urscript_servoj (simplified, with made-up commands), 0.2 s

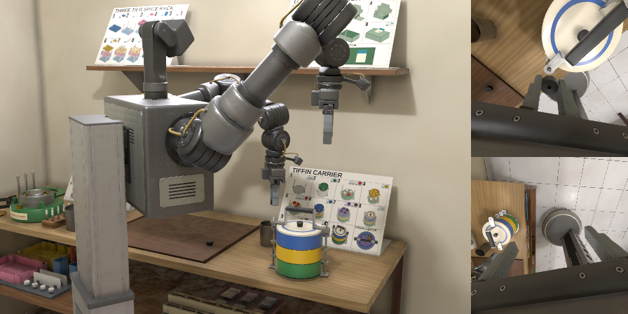R joints 151 34 -121 118 -75 46 -154, 414 -264 515, 0 0 -100, -64 -77 0, 110. L joints 104 15 -111 103 -71 9 156, 501 114 238, 0 0 -100, -36 -93 0, 25. Torso joints 812. Camera -431 -1314 715, 47 86 -19, 88 -48 0
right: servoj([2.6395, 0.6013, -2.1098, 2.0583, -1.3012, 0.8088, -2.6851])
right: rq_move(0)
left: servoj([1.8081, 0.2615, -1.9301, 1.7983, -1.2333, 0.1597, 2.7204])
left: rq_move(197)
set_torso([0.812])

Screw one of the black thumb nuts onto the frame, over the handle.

right: servoj([2.6394, 0.6032, -2.1110, 2.0581, -1.3015, 0.8083, -2.6871])
left: servoj([1.8029, 0.2602, -1.9312, 1.8000, -1.2313, 0.1530, 2.7214])
left: rq_move(255)
